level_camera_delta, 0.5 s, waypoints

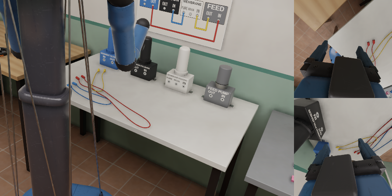R -24 612 1611, -19 95 24, -28 18 -94, 94. L -564 613 1618, 8 99 12, 98 -10 19, 94. Base. Camera 1593, 5 48 88, 99 -10 0

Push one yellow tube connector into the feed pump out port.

R480500515507480492460 L499500500500500500500 B500500500
